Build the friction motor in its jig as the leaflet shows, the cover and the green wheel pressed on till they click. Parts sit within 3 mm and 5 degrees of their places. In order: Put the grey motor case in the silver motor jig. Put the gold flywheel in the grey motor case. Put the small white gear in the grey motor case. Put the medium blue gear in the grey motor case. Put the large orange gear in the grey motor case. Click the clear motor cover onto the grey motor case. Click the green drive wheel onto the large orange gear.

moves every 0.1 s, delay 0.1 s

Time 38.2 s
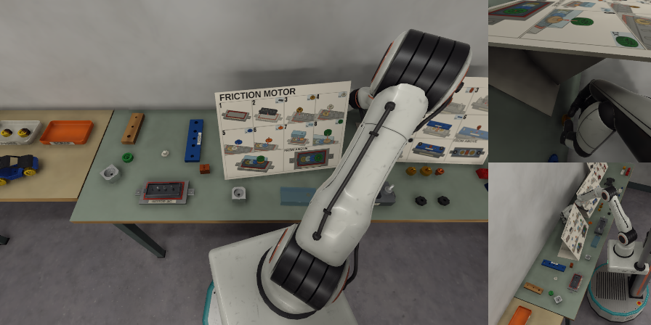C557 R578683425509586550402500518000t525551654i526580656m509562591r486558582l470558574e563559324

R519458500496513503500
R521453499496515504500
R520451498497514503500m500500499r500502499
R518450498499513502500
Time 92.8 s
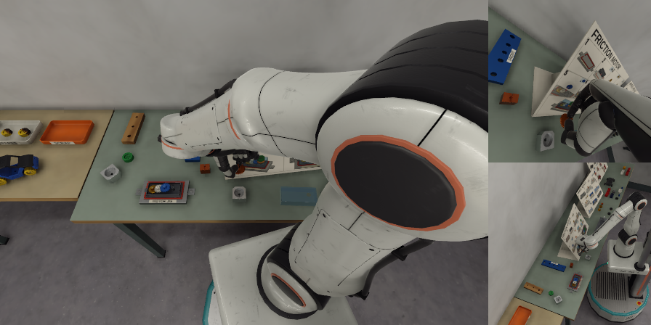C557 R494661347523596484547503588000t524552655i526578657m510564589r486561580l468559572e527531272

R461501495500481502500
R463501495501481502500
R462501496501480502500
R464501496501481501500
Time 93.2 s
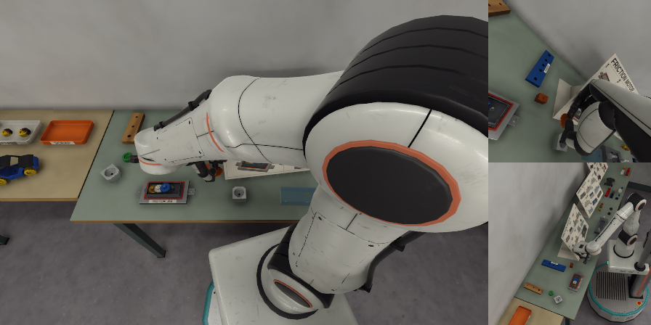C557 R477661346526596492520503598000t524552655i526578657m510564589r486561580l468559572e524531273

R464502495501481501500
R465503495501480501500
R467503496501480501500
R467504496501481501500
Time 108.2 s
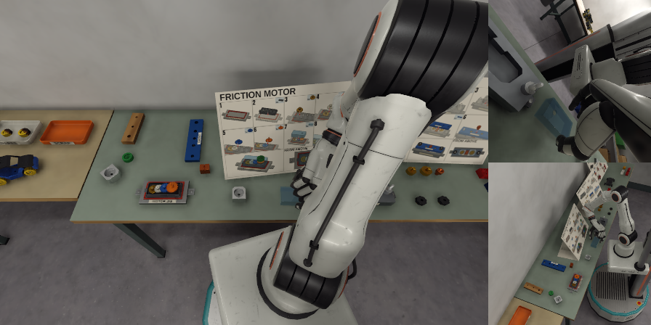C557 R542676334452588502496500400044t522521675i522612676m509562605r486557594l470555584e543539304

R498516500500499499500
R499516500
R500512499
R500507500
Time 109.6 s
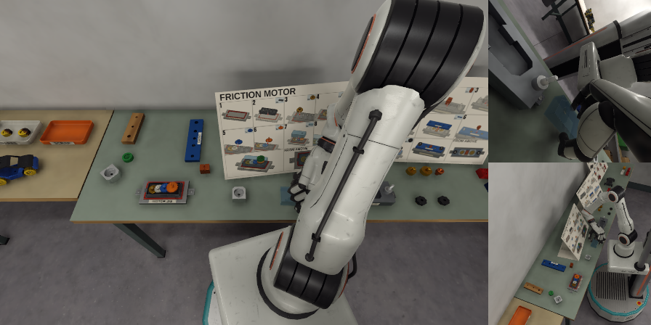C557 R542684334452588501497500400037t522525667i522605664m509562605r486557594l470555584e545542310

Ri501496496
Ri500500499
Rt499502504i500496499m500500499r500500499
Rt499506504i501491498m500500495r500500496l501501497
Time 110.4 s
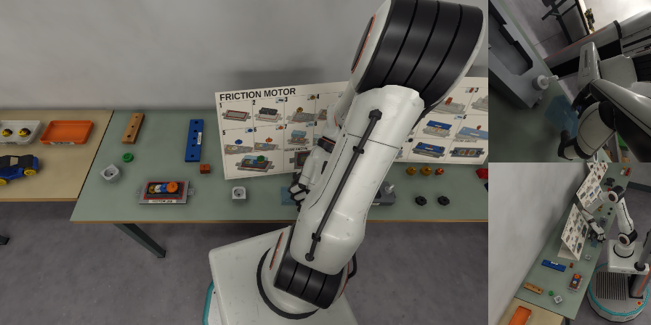C557 R542684334452588501497500400029t522530662i524599657m509562599r486557589l470556580e545542310

Rt501513493m500500496r500501496l500501497
R500498499m500500496r500501496l500501497
R498492500m500500496r499501496l500501497
R495485501500498499500m500500496r499501496l500501497
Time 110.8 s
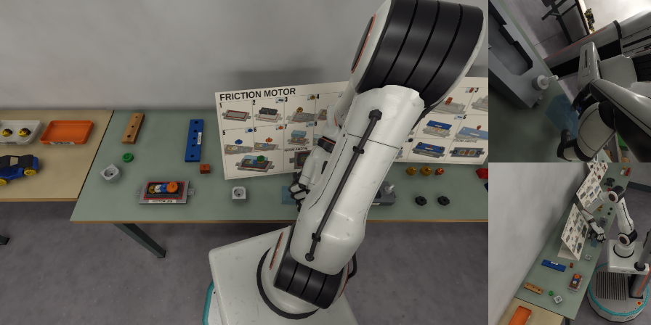C557 R542684334452588501497500400029t522530658i524599656m509562593r486558584l470558575e544542309

R488477502500495497500
R480471503500493497500t502512497m500502498r500502498l500501498
R472469504500493497500
R464468505500494498500
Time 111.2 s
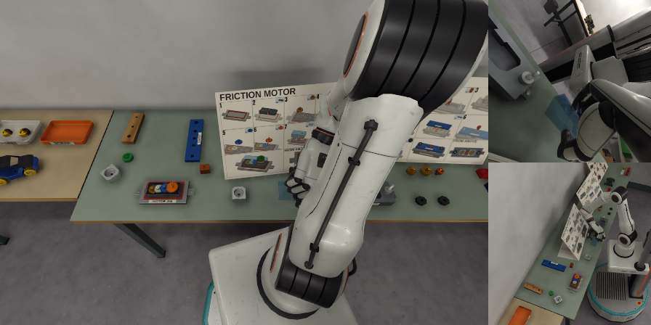C557 R537675335455590499503500400030t523530658i524599656m509563590r486559580l469559573e539538303

R457474505500495499500m500500499r499502499
R453482505500497501500
R449489505499497502500
R449494504499497503500
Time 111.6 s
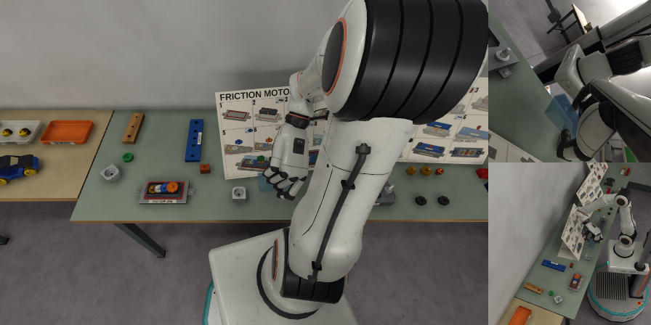C557 R519664337459591496511500401030t523530658i524599656m509564589r485561579l469560572e531535295

R449498503
R449499503
R448499502501500503500
R448499501
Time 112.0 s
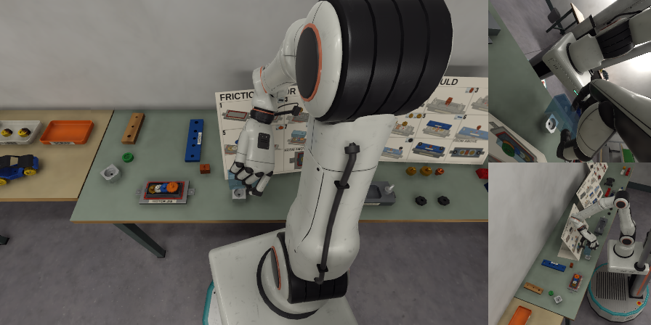C557 R493662339458591493514499401030t523530658i524599656m509564589r485561579l469560572e523536297

R449499502501502503500
R449499502
R449499501501503503500
R448500500500504503500
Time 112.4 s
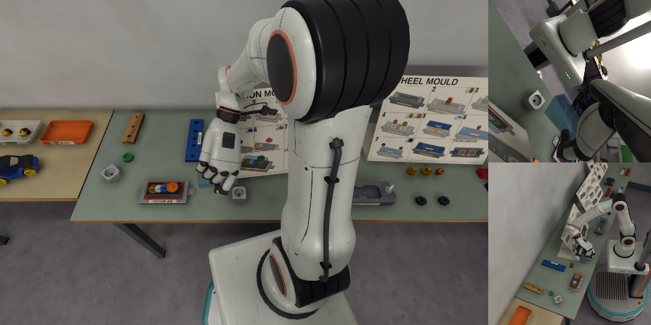C557 R474662339457590494513500401030t523530658i524599656m509564589r485561579l469560572e518537300

R448500501501505502500i502488495
R449500501501505502500
R450501500501506503500
R451504500501506504500
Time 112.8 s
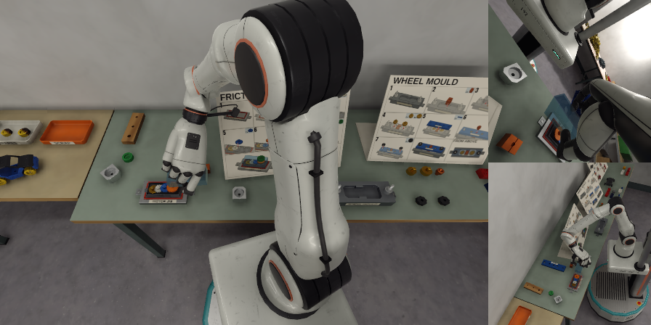C557 R451662340457590497507501400030t523529658i524598655m509564589r485561579l469560572e511539303

R458510500500506503500
R469516501500505502500
R482521501501503501500
R493522500
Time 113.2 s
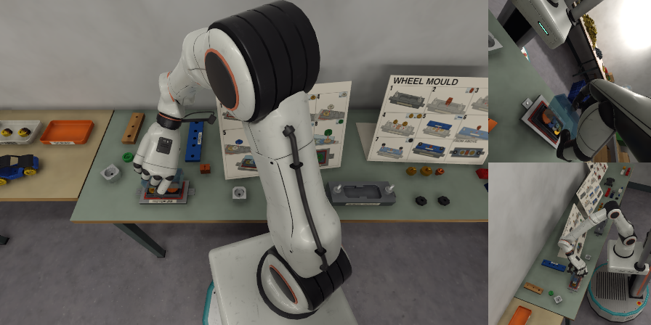C557 R432667340456590501500501400030t523529658i524598655m509564589r485561579l469560572e503543307

R499517500500501501500
R501511500
R502504500
hold
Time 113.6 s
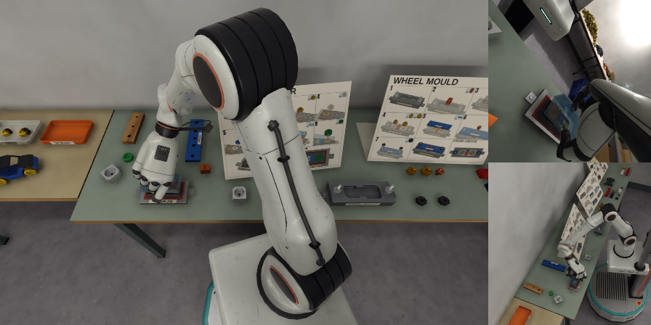C557 R430675340456590501498501400030t523529658i524598655m509564589r485561579l469560572e500546310

hold
hold
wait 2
R502499499
hold
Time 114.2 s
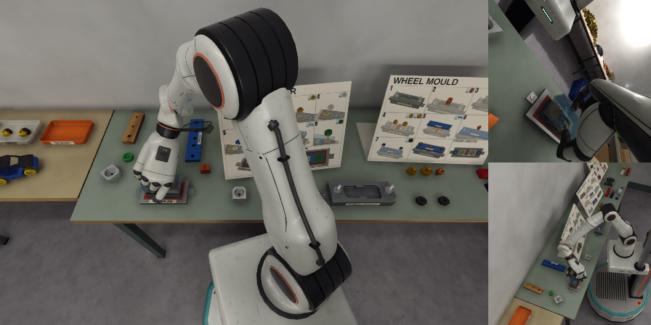C557 R430675340456590502498501400030t523529658i524598655m509564589r485561579l469560572e500546310

hold
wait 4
Rt501518496i502484493m500500501
R501499500500499500500t502522495i503481492
R500499499499498500500t502523494
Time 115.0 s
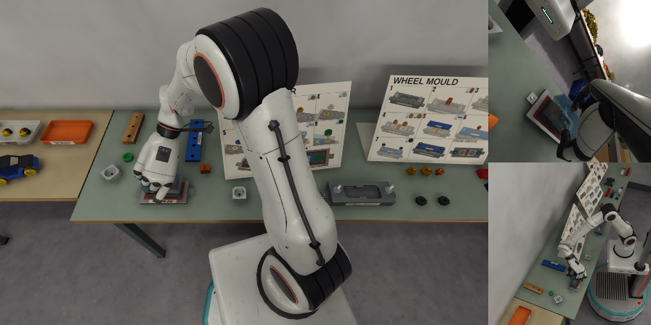C557 R431675340456590502498501400030t523529658i524598655m509564589r485561579l469560572e500546310

R500499499498498501500
R500499499498497501500i503481492
R500499499498497501500
R499499499498498500500
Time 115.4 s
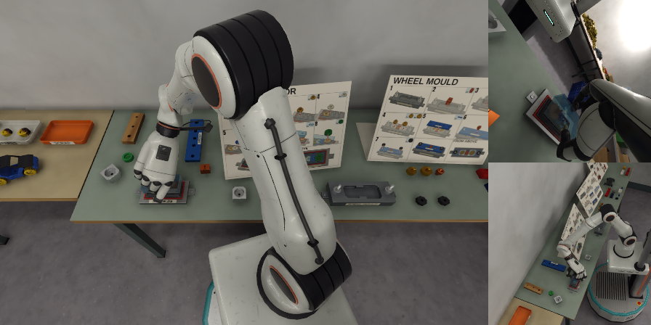C557 R430675340455589497502498400030t523529659i524598655m509564590r485561579l469560572e499547312

R500499499499499500500
R500500499499499500500
R501502499
R501504500
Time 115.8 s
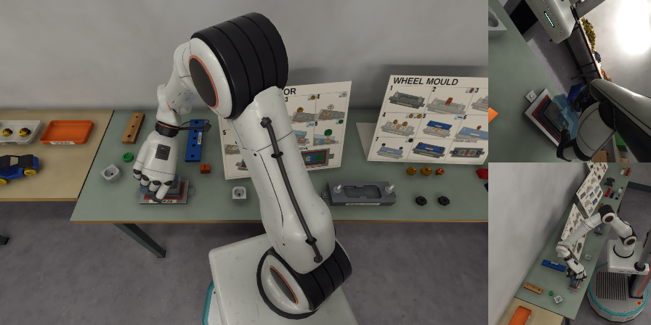C557 R429675340455589495504496400030t523529659i524598655m509564590r485561579l469560572e498548313

R501504500
R501504500
R502504499
R502504499
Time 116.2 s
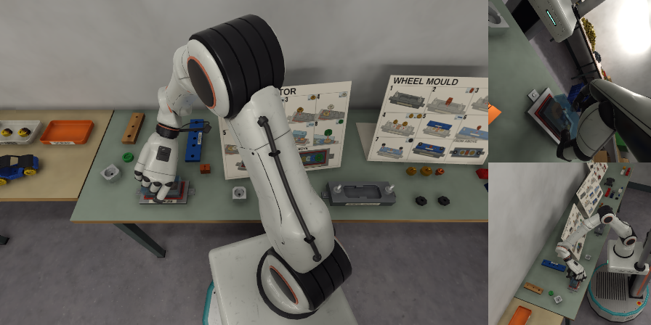C557 R429678340455589495504496400030t523529659i524598655m509564590r485561579l469560572e497550314

R501504499
R501504499
R501504499
R501504499
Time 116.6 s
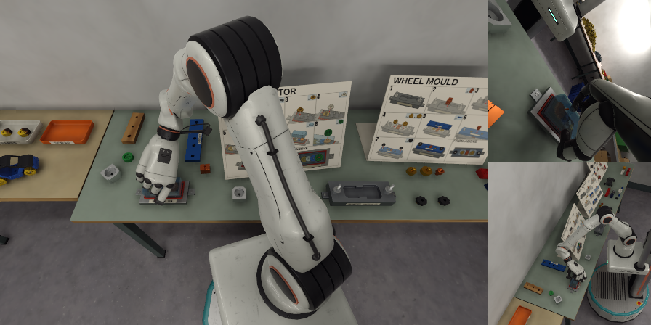C557 R430680339455589495504496400030t523529659i524598655m509564590r485561579l469560572e496551315

R501504499
R501503499
R501499499
hold
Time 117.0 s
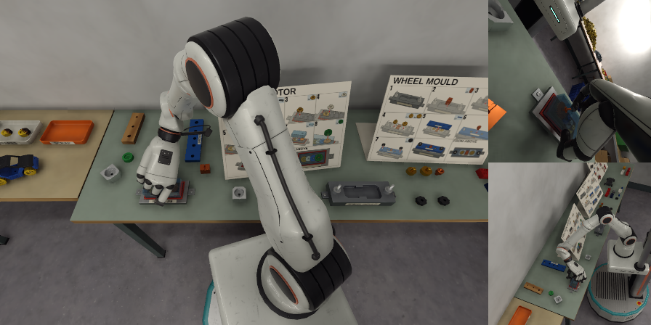C557 R430681340455589495504496400030t523529658i524598655m509564590r485561579l469560572e496551316

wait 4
R501500500
R501502500
R501505499
R501507499t502522495m500500499
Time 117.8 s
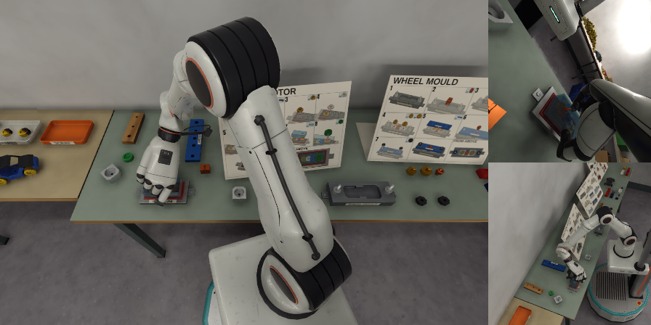C557 R430681340455589495504496400030t523530658i524598654m509564590r485561579l469560572e496551316

R501509499
R501510499t502523493i503482495
R501511499
hold
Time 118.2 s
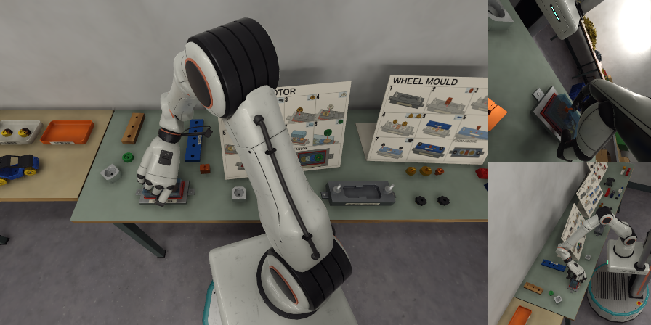C557 R429682340455589495503496400030t522530657i524598654m509564589r485561579l469560572e496551316

hold
hold
R501506499t501511498i501490498
R501503499t500500501i500499500
R501500499t500499502i500501500
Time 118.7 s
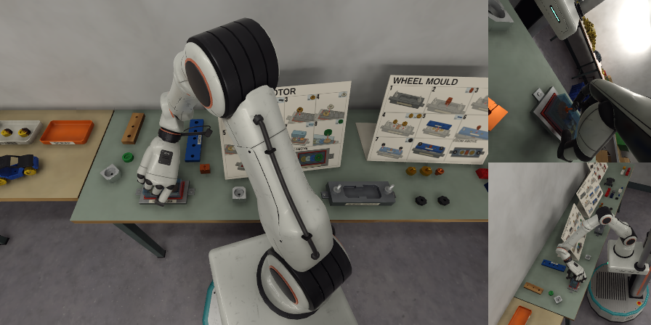C557 R430682340455589495504496400030t522529657i524598654m509564589r485561579l469560572e496552317

R500497499t498500502i500501502
R500497499t502498505i499501504
Rt502498506i499502505
R501497500t498494512i498510518m500499506r500498505l501498504
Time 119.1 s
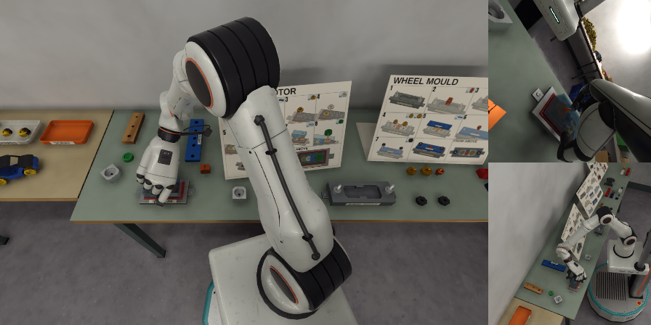C557 R430681339455589495504496400035t522526661i523601658m509564589r485561579l469560572e496551316

R501495500t498495513i499505515m500499508l500498504
R501490500t499497508i500506510m500499508r500497509l501497508
R501485500t501498503m500500508r500499506l500499505
R501480499t501500500m500499508r500501505l500500504
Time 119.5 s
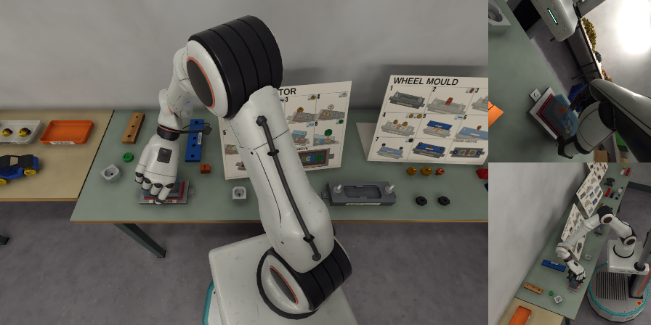C557 R430678340455589495504496400044t521520675i522610675m509562598r486558588l469556579e497550315

R502477499r500500503l501500502
R501478500t500501499m500500503r500499504l501500502
R501483500r500499502l501500502
R501491499t498501500r500499502l501500502
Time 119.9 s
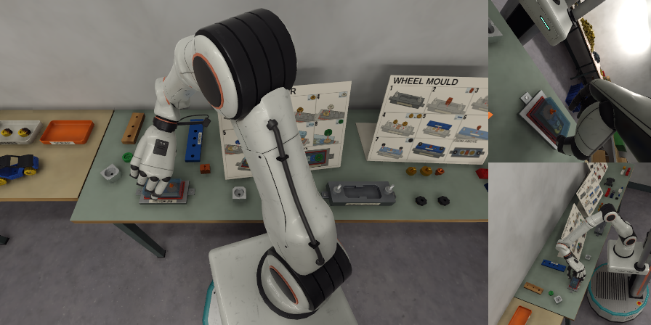C557 R430669340455589495504496400044t522521674i522611676m509562605r486558593l469556583e500546310

hold
Rl500499501
Rl500499501
R501499500t501500499i499498495
R499495502502499501500t502504494i500495491
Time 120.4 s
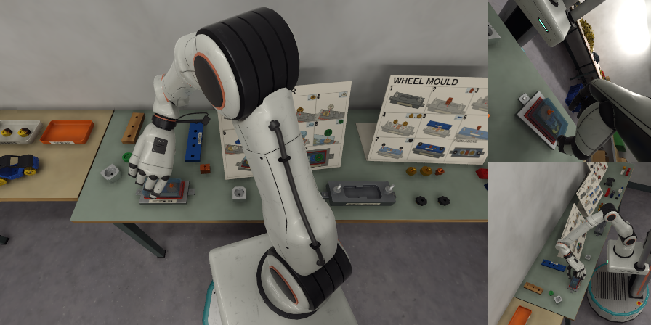C557 R430668339455589495504496400043t520522674i522610674m509562605r486557594l469555585e500546310

R497491504504498502500t502508485i500496491
R496491505506494502500t502507484i501496491
R496494505509491503500i501496492
R496495505511489503500t500504499i501495497m500500499r500500499l501500499
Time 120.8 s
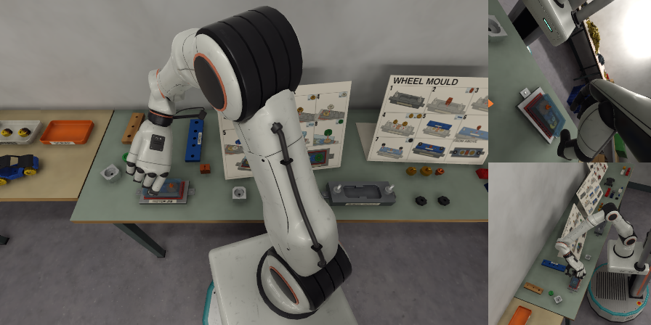C557 R428665342453588498511504401031t523530658i522604663m509562605r486557594l469555585e501545309

R496495504512487503500t499500499i500499497m500500501r500501500l501500500
R496495505512486503500t499503500i500497499m500500499r500500499l500500499
R496496506512486503500t501507498i501494498m500500495r500500496l500501497
R496496506512486503500t501498500i500502500m500500501r500500501l500500501
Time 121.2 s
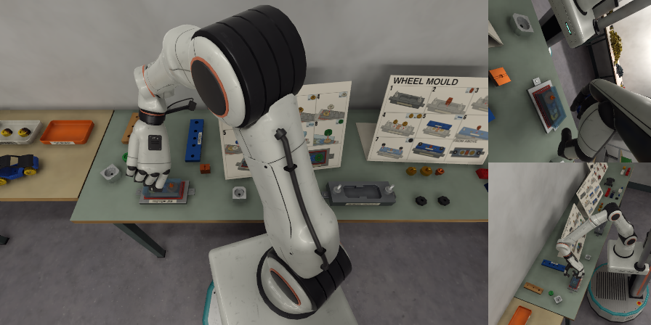C557 R425663344448585504530522407026t522533657i523600659m509562604r486557593l470555584e501543305

R496497506512486503500t500496500r500500502l501500502
R495497507511485502500m500500503
R495497507511485502500
R495498507511485502500
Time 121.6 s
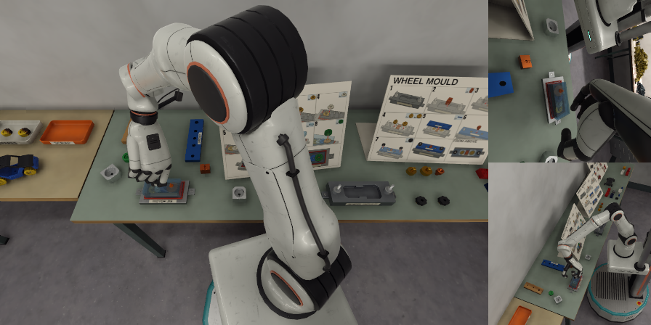C557 R423662348444582506548539421030t523531657i523602659m509562606r486557594l470556585e500542302

R496498506511485502500
R495497508511485501500
R495497508511485501500
R495498507511485501500
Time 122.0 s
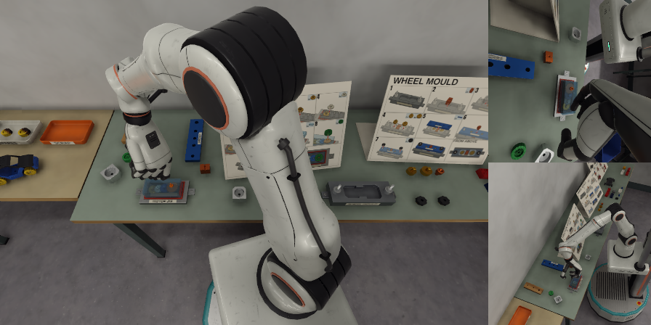C557 R420662351440580505564552443030t522531657i523603659m509562606r486557594l470556585e500541300

R495499507511485501500
R495499507510485500500
R495499508510485500500
R495498508510484500500
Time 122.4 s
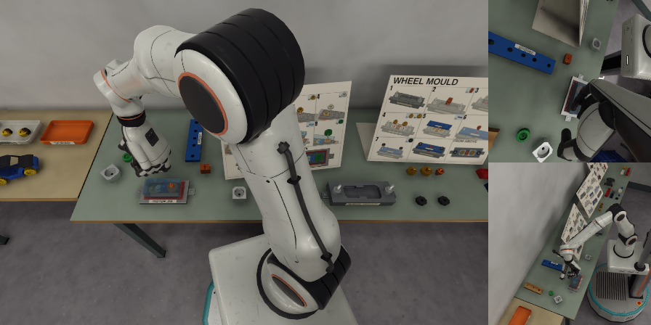C557 R417662355438578503575560472030t522531657i523603659m509562606r486557594l470556585e499541298

R495498507510484500500
R494499507510484499500
R494500507510485499500
R494499507510485499500
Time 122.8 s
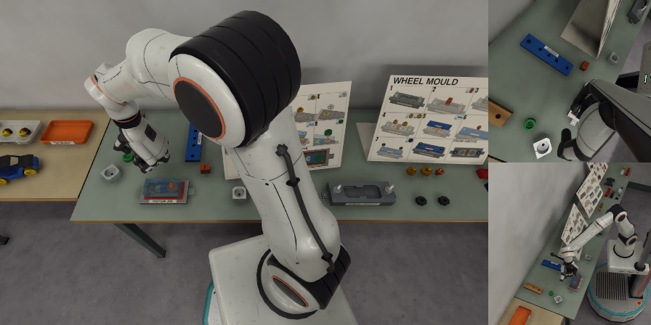C557 R414661358438579499579562497030t522531657i523603659m509562606r486557594l470556585e498541297

R494499507510484499500
R494499508509484498500
R494500507509484498500
R494499507509484498500
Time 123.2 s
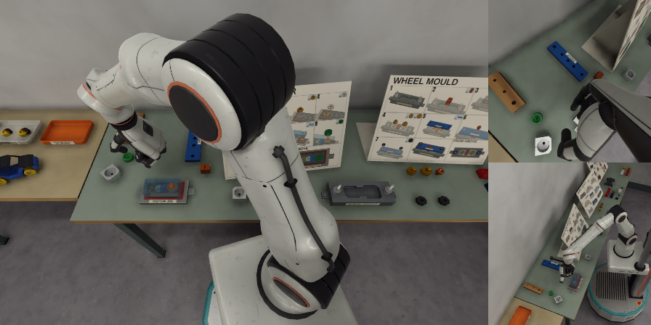C557 R411662361441581494577558525030t522531657i523603659m509562606r486557594l470556585e496541296

R494499506509484498500
R494500507509484498500
R494500506509484497500
R494500506509484496500
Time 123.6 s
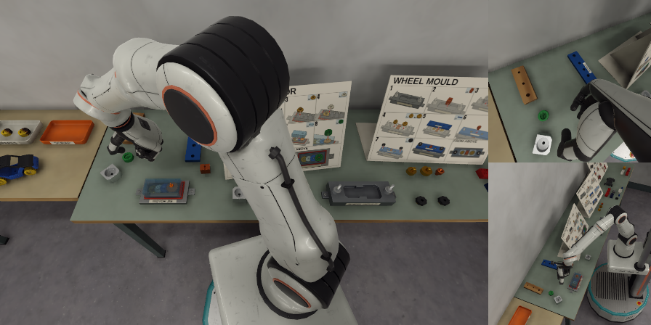C557 R408662364446584490569550552030t522531657i523603659m509562606r486557594l470556585e495542296

R494500506509484497500
R494501506508484497500
R495501505508485496500
R494501505509484496500
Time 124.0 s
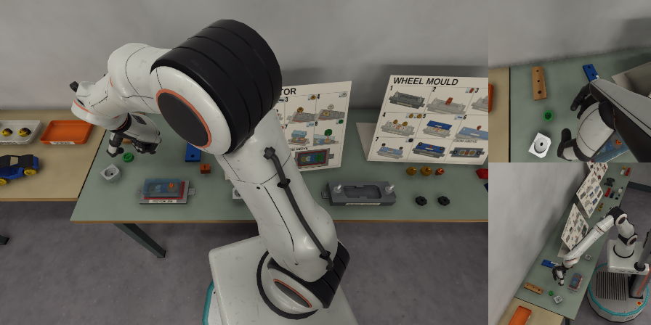C557 R405663367455589488554537576030t522531657i523603659m509562606r486557594l470556585e493543296

R494501504508484496500
R494501504508484495500
R494501504508484495500
R494502504508484495500
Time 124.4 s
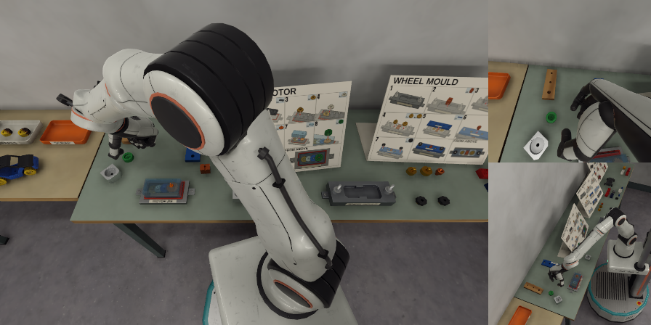C557 R403664369464593488537526589030t522531657i523603659m509562606r486557594l470556585e492543296

R495502504508484495500
R495502503508484495500
R495502503508485495500
R495502502507485494500
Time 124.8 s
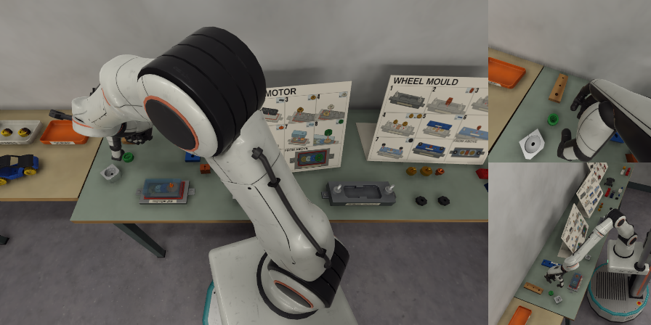C557 R401666372476597492512511599030t522531657i523603659m509562606r486557594l470556585e490545296

R495503502507484494500
R496503502507484494500
R496504501507485494500
R496503501507485494500
